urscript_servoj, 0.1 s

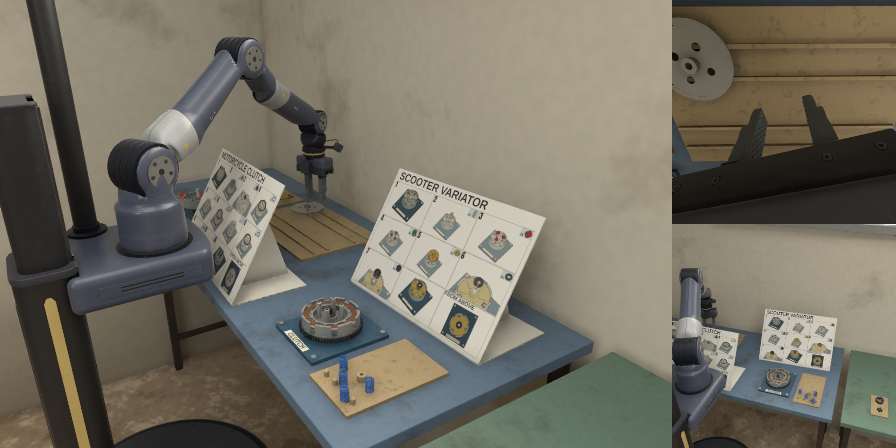R joints -24 62 59 -1 59 7, 592 233 101, 0 -1 -100, 30 -95 1, 42. Torso joints 574. Base. Camera -159 -1182 639, 47 80 -37, 86 -51 -2
servoj([-0.4154, 1.0867, 1.0272, -0.0119, 1.0317, 0.1151])
rq_move(158)
set_torso([0.574])
set_base([0.000, 0.000, 0.0000])

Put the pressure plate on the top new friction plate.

servoj([-0.4812, 1.1910, 0.8232, -0.0076, 1.1327, 0.1522])
